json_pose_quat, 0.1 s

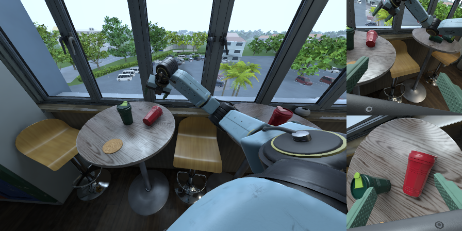R 589 -372 1256, 61 -6 -79, -54 -76 -36, 92. L 337 157 1339, 14 -96 -24, -99 -15 -1, 110. Camera 86 -58 1544, 60 -54 -59, -66 -75 0
{"right": {"position": [0.589, -0.372, 1.256], "rotation": [0.087, -0.884, 0.338, -0.310], "gripper": 0.092}, "left": {"position": [0.337, 0.157, 1.339], "rotation": [0.401, 0.594, -0.515, 0.470], "gripper": 0.110}}

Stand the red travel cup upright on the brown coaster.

{"right": {"position": [0.603, -0.375, 1.233], "rotation": [0.087, -0.877, 0.394, -0.261]}}
